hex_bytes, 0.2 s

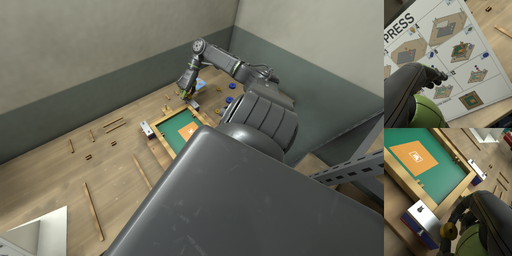R -17 514 511, -1 100 0, -61 -1 -79, 11, tips 18 29 106, 18 64 108, 7 45 62, -10 42 56, -22 42 51. L -454 415 -202, 1 100 0, 54 0 -84, 96, tips 15 12 123, 21 -106 124, 4 -106 125, -13 -107 122, -28 -104 102. Base. Head -57 57. Camera 1384, 0 84 54, 100 0 0

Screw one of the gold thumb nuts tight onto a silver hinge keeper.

808804836800800800FFF800800800800800800800800800800800800800800800800800800800800800000800800800800800800800800800800800800800800800800800800800800
